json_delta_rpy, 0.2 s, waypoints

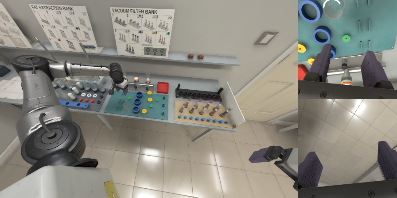R 464 -138 1199, 0 0 -100, 0 -100 0, 94. L 309 552 970, 0 1 -100, -45 89 1, 53. Head 55 54. Camera 201 60 1516, 33 48 -81, 82 -57 0

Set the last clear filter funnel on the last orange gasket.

{"right": {"position": {"x": -0.1, "y": 0.0, "z": -0.1}}, "left": {"position": {"x": -18.3, "y": -39.7, "z": -28.6}, "rotation": {"roll": -0.4, "pitch": 0.1, "yaw": 0.0}}}
